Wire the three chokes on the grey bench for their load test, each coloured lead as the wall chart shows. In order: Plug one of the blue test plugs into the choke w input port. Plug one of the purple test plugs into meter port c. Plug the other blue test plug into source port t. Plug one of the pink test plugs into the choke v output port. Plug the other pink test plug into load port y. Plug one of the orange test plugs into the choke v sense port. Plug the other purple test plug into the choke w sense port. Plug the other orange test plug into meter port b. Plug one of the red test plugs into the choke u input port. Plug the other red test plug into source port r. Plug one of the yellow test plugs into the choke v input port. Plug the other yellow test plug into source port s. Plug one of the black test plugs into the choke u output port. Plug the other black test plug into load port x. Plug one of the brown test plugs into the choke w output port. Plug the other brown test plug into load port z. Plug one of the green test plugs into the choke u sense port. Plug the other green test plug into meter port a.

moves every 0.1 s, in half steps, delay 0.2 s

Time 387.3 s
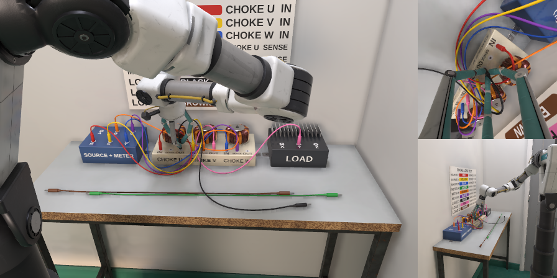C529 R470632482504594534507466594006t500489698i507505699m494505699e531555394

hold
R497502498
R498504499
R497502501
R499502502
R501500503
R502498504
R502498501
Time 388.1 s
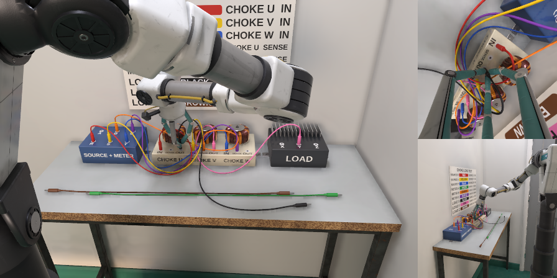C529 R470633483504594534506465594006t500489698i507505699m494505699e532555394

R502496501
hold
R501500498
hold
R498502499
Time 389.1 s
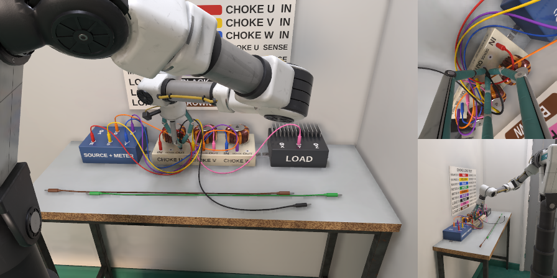C529 R470633483504594534506465594006t500489698i507505699m494505699e532555394

hold
R504498498
R501496498
R501498498
R499502497
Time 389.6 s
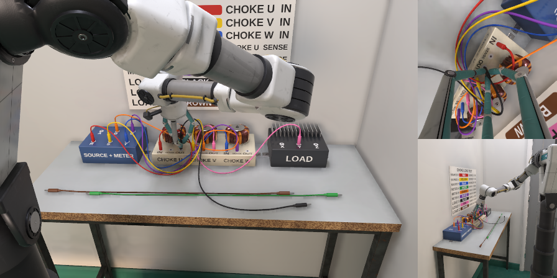C529 R471632483504594534506466594006t500489698i507505699m494505699e532554394

R499504497
hold
R501506498
R504504498
R503502495
R502500497
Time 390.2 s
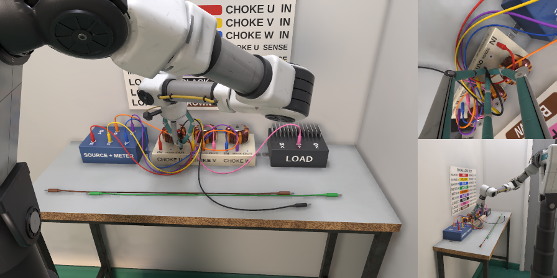C529 R471633482504594535506465594006t500489698i507505699m494505699e532554394

R500502496
hold
R499504497
R499506497
R500504496
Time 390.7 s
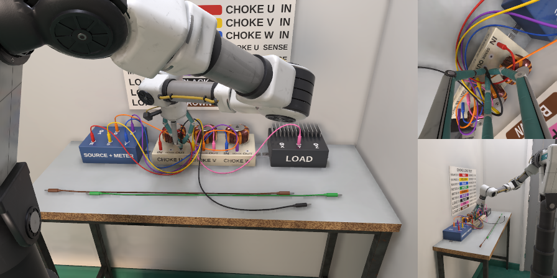C529 R471633482504594535506465594006t500489698i507505699m494505699e533554393

R502502492
R503502495
R501502498
hold
R499504497
R499506497
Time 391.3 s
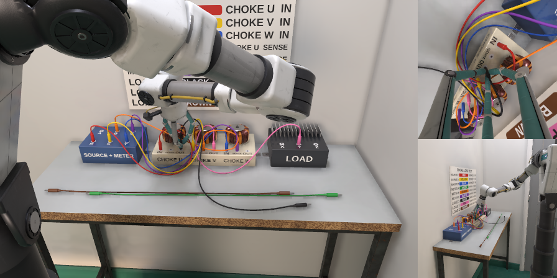C529 R471633482504594535506465593006t500489698i507505699m494505699e533554393

hold
R501504494
R500502493
R499502495
R500504496
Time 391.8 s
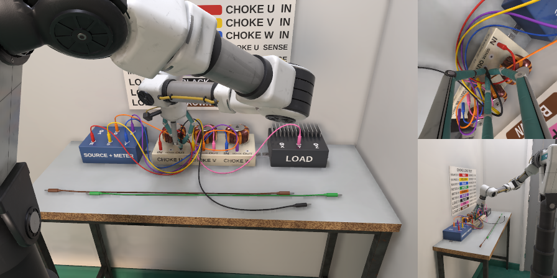C529 R471633482504594535506465593006t500489698i507505699m494505699e533554393

hold
R499506497
hold
hold
R499510495t500515494i480487490m520487490
R498516492i479487490
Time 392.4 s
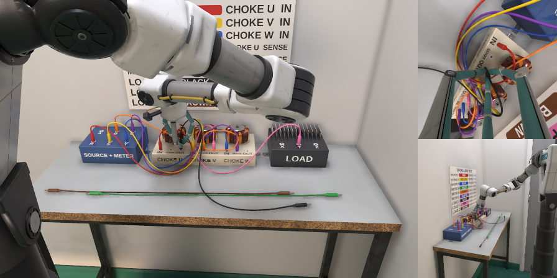C529 R471633482504594535507465593006t500489698i507505699m494505699e532555393

R498520492
R498524492i479486490
R498528492497502501500
R498530492
R500526493
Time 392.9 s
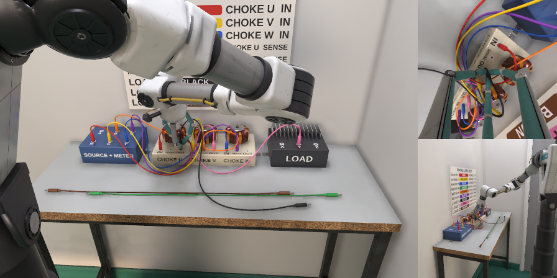C529 R470634482504593536507464593005t500491697i506507699m494507699e532556393

hold
hold
R501512494t500510497i482485491m517486491
R500506493t500502500i493492496m506492496
R500502493t500492503i506499500m494499500
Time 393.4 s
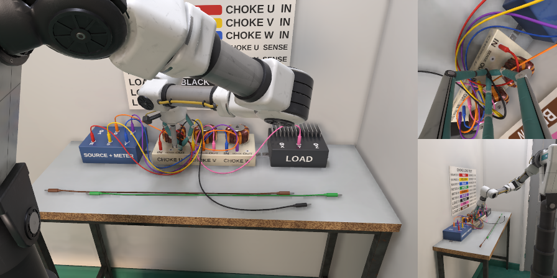C529 R470635482504593535508464593006t500492696i506508699m494507699e532556393

R501498491t500489503i510501501m489502501
R501482491498498499500t500489502i510501501m489502501
R500458493t500495501m491503501
R499432490498492499500t500499500i502501500m493502501
R500418481496484500500t500501500
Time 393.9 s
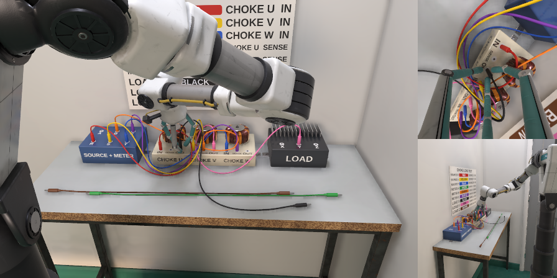C529 R471634481504594534507466594024t500480699i516509699m485509699e532556393

R501408468491474499500i499500500
R505408456488468500500m501500500
R521422450487462499500m503500500
R537442445487458499500
R562468444486458496500m502499500
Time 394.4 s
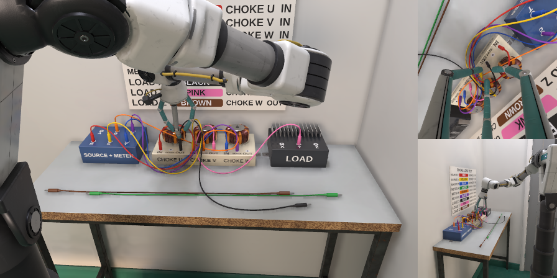C529 R471616475499595530492470595028t500481699i517509699m481510700e538546392

R580488440486458496500
R591502440486458496500
R594506440486458496500
R594508440487458495500
R594508440488458493500
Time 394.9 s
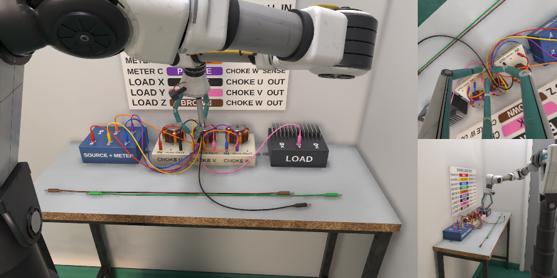C529 R486612462494598519461480590026t500481699i517509699m483509700e550529382

R596508441488458493500
R594510440489458491500
R596508441489458491500
R594510440490456489500
R594508440490456489500
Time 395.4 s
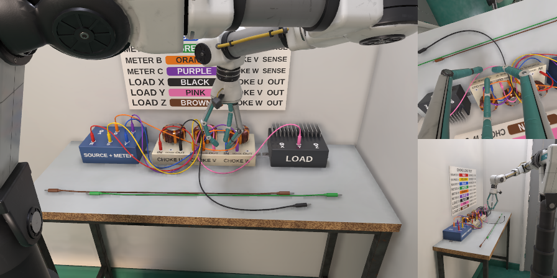C529 R508615448494599508433490574026t500481699i517509699m483509700e557512370

R593510437491458488500
R594510440491458488500
R591512440493458489500
R589522444493458489500e500466477
R586532449494458487500
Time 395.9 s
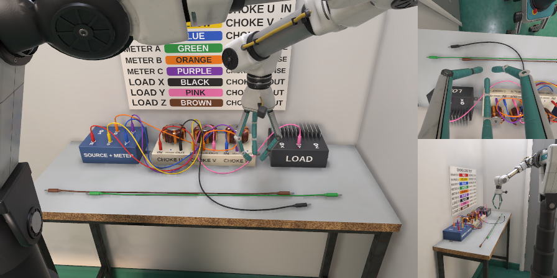C529 R529617435501600500413501549026t500481699i517509699m483509700e558498362

R578548458497458486500
R572560466497460486500
R561562471497464489500
R548554478497470489500
R529534487
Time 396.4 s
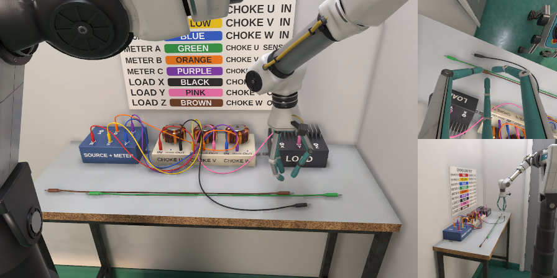C529 R549629425511599498402511516026t500481699i517509699m483509700e558494359

R511514493500492496500
hold
hold
hold
hold
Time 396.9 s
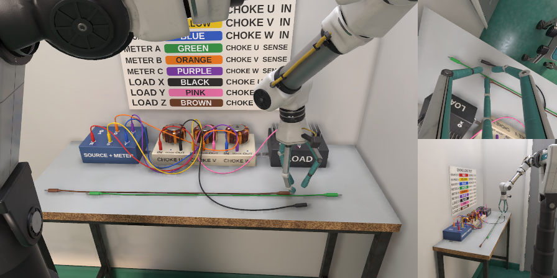C529 R554633423514599499401514508026t500481699i517509699m483509700e558496360

Rt500490500i497498500m503498500
hold
Rm503499500
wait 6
R506518494500490504500
R514538488499480509500
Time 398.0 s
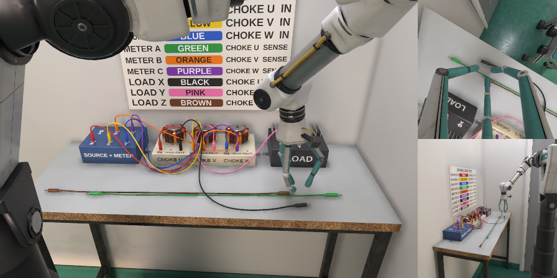C529 R554633423514599499401514509027t500471700i514508699m487508700e558496360

R519556483500474512500
R519562483500472512500
R513556487502480508500
R507542492
R500526496502496501500
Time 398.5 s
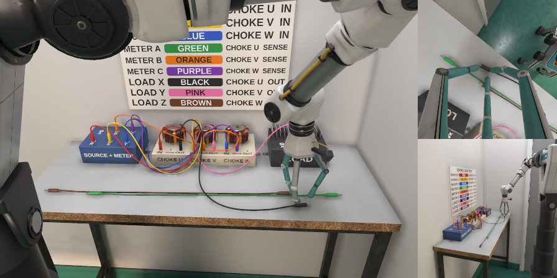C529 R557644421507600500401507492027t500471700i514508699m487508700e558501362

R498516496
hold
Rt500501500
R497502498
Rt500502500
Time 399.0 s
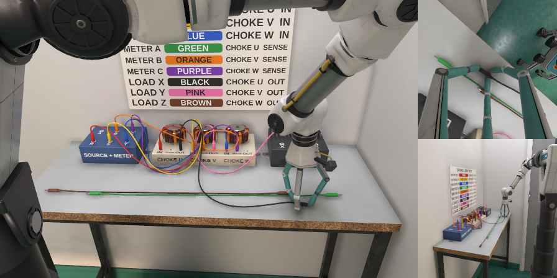C529 R558648421507600501401507490028t500471699i514508699m487508700e558503362

Rm500500499
Rt500502501i496498500m504497499
Rm505496499
R495502497499500502500m503498500
Rt500501500m503498500
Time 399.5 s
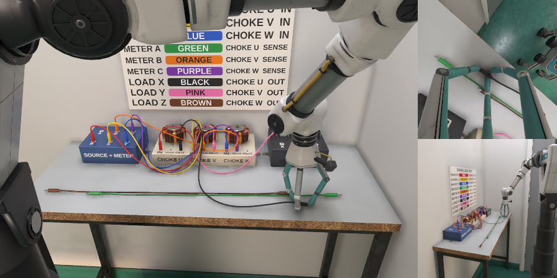C529 R558648421507600501401507490024t500472700i512507699m488507699e558503362

Rm503498501
Rt500500499m504498501
Ri498499500m504498500
Rt500500499i497499500
Rm503500498
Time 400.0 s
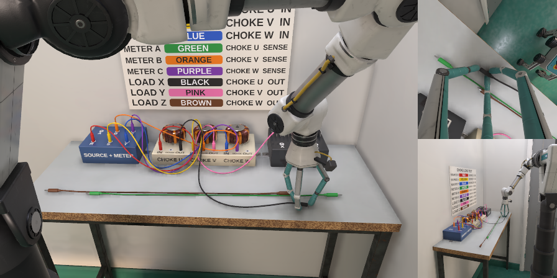C529 R557648421507600501401507490021t500471699i511505700m491504700e558503362

hold
Rt500500501i499500500m499502500
Rt500501502m498502500
Ri499501499m498503500
Rt500502502
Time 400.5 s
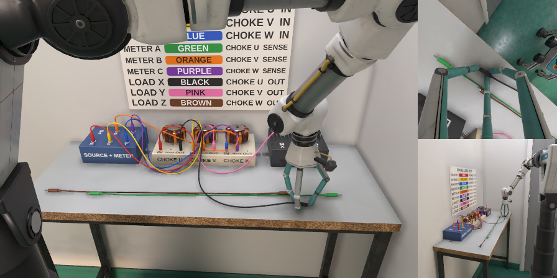C529 R557648421506600501401506490022t500471699i510505700m490505700e558503362

Rt500502501m501500500
Rt500503499i499499499
Rt500505497i500499500m502498500
Rt500504496m503497499
Rt500502496i501498501m504497500
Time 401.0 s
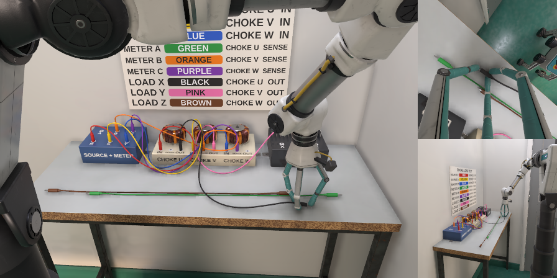C529 R557648421506600501401506490021t500473700i509506699m489506700e558503362

Rt500498498i500499501m505497500
Rt500497501m505498500
Rt500497503i499500501
Rm503501499
Ri498501500m502503499
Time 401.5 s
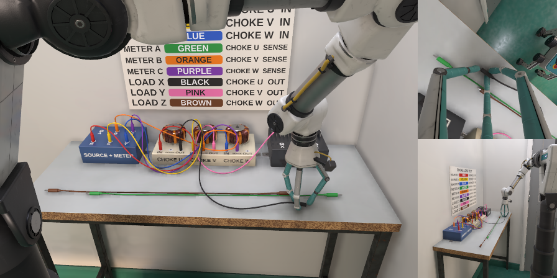C529 R557648421506600501401506490020t500471698i510505700m492504700e558503363

Rm501504499
Ri499501499m501505498
Rm501504498
Ri500501499m501501499
Ri502501501m499497501
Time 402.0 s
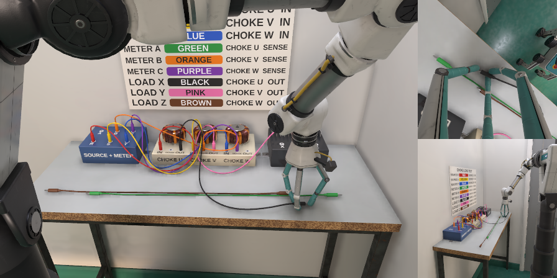C529 R557648421506600501401506490022t500471699i509506699m491508699e558503363

R497498498499500497500
R495498497502500489500i503500503m499496502
R493498496502500480500i504500503m498495502
R490498497503500472500i504499503m497494502
R490500497504500470500
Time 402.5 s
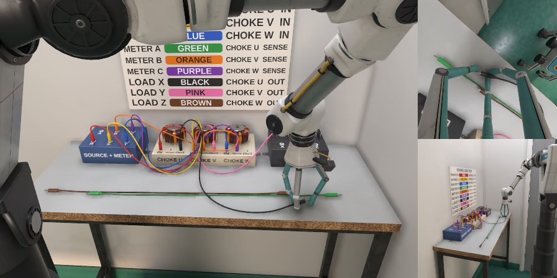C529 R557648421509600501401509490021t500471699i509506699m491506699e558504363

R489500498504500470500i505499502m499499501
R490500497504500470500i505500501m501504499
R490502497504500470500i504501499m502504498
R490500497504502470500i502504498m503505498
R490500497504500470500i500505498
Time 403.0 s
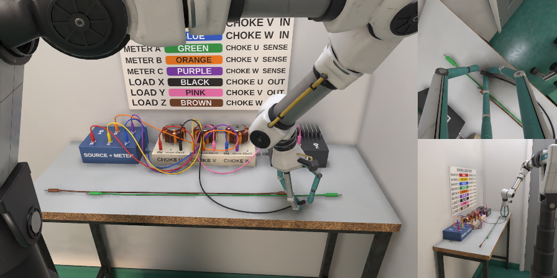C529 R557648421530595503405531490022t500471699i511503701m489503700e558508364

R489498498504500470500i497506498m502504499
R489500498504500470500i494503499m501502500
R489500498504500470500i492500501m500501501
R489500498504500470500i491496502m499498501
R490500497504500470500i493494502m500496501
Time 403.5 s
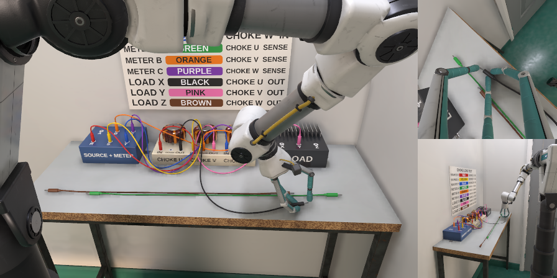C529 R557647421551586505414551491024t500471699i510509698m491508699e557517366

R492502498502500469500i495493501m502495500
R492502498502500469500i498494499m506495499
R492500498502500469500i501497497m510498497
R490500497505500473500i507503498m512501496
R492498498505500480500i506508498m512505495
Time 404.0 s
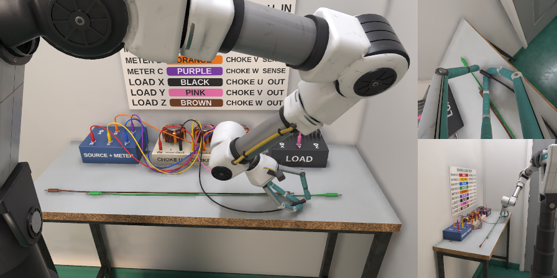C529 R556647421569572507428569492020t500471699i507501701m488502701e554531369

R495498497502500489500i504511498m508506496
Ri499505499m497503500
Ri496498500m492499503
Ri493493501m491498503
Rt500507500i493493501m497497502
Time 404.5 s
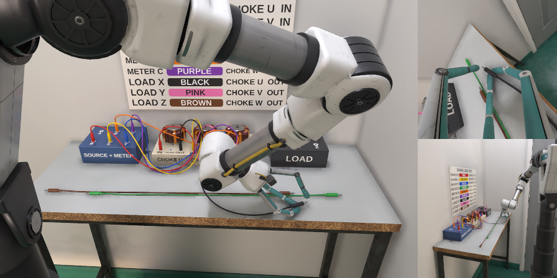C529 R556647421576564508436577493023t500471699i514510698m498508696e551539370

Rt500511501i496497501
Rt500511501i499499500
Rt500510500
Rt500509499m501499500
Rt500510498m501498500
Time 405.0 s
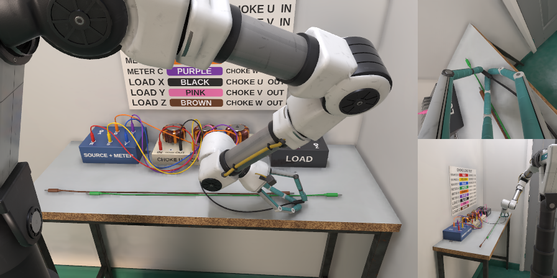C529 R556647421576564508436577493011t500482700i507504700m492505699e551539370

Rt500510498m502496500
Rt500509497i499499499m502494499
Rt500506498m504492498
Rt500503498i497498498m506490496
Rt500499499m508488495
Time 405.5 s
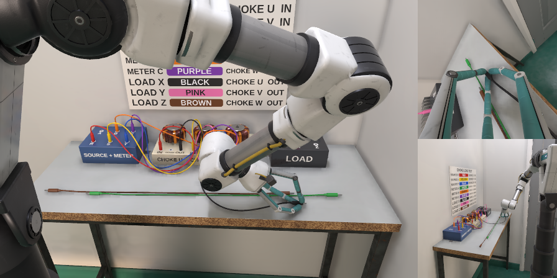C529 R556647421576564508436577493008t500490699i508505700m490507701e551539370

hold
hold
hold
hold
hold
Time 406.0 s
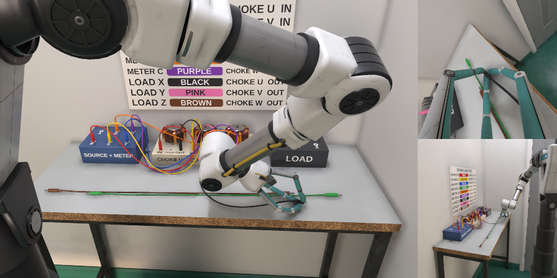C529 R556647421576564508436577493009t500485699i507504699m492502699e551539370

R499494497i496498499m506500498
R499492497t500509497i491495496m512496496
R498490499t500513496i486492494m516492493
R498490499t500510497i488494495m513491494
Rt500507498i491495497m509492496
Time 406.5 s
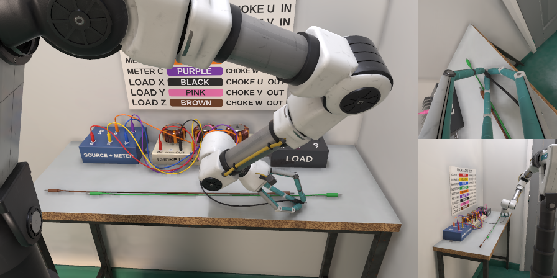C529 R556646421576564508436577493007t500486699i507503698m494504699e551539370

Rm509491496
hold
Ri491496496m510491495
hold
hold
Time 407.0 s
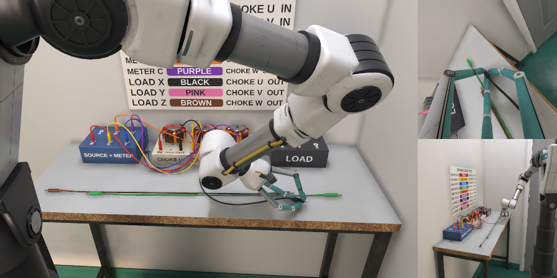C529 R556646421576564508436577493006t500486699i506503698m493503699e551538370

R498484496
R498468499500502500500
R498452503501506503500
R498444511500512507500
R500440519499522513500i493496497m510491495
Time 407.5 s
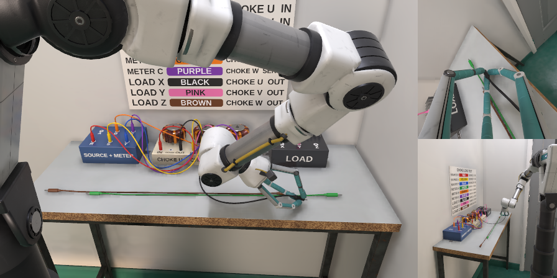C529 R556643421576564507436577494006t500486699i505503698m493503699e552537370

R501440526497530517500
R500442531497534521500
R501444533499538525500
R501446533501538526500
R503446534502540524500
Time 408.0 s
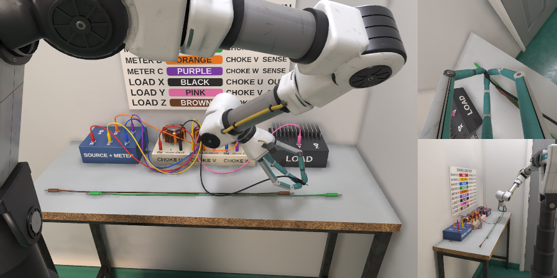C529 R556631425568573493427569506006t500486699i506503698m493503699e554528371

R501450538504540525500
R503454541506540525500i493497498m510490495
R503462546506538525500
R504468549509538524500
R503470550509538524500
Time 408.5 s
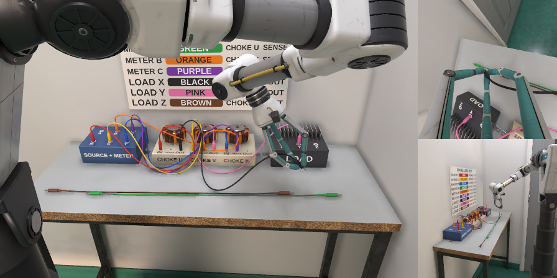C529 R556622433548585477421553531007t500486699i506503698m492502699e555521373

R503470550510540522500
R503470550512540523500
R503472550513538522500
R503472550516538521500e495496516
R502474548517538519500
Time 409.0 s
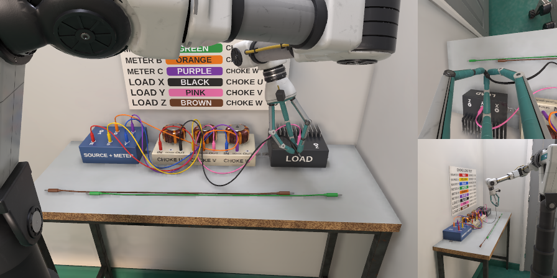C529 R555616444525593473426536557007t500486699i506503699m492502699e554522376

R502472548518540517500
R503474546518538517500
R503472546520538517500
R503472546520538517500t500509497i491495496m512495495
R501472545521540515500
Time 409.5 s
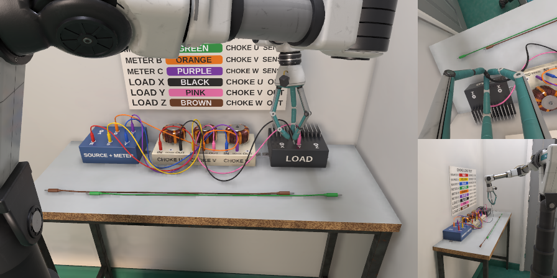C529 R555612456504598480443518580007t500486699i506503699m492502699e553521379

R499474544522540513500
R500480542523540512500
R500488539523538512500
R499502537523538512500
R499516532524538510500
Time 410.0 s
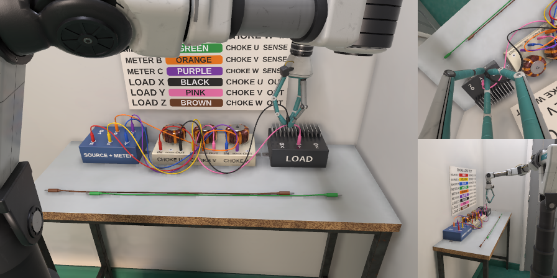C529 R555607467490599498469499595006t500486699i506504699m493504699e554519378

R501530526524538507500
R499540521525538505500
R498546515521532503500
R497550512519526504500
R498546508512516503500
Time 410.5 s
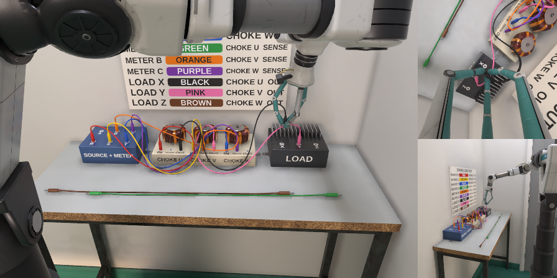C529 R555613476486597518497481598006t500486699i506504699m493504699e555516374

R498540503507510500500
R498524499
hold
hold
R497498498
